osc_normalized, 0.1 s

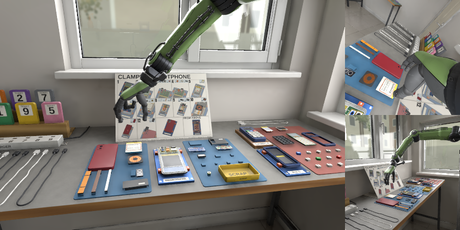R 407 -602 130, 0 -1 -100, 100 0 0, 69, tips 15 5 125, 24 89 125, 6 88 125, -10 40 66. Base. Camera 383 94 375, -16 -93 -32, -99 17 2

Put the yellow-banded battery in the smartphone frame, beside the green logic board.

[-0.012, 0.007, -0.087, -0.018, 0.004, -0.011, -0.43, 0.000, 0.000, 0.000, 0.000, 0.000, 0.000, 0.000, 0.000, 0.000, 0.000, 0.000, 0.000, 0.000, 0.000, 0.000]
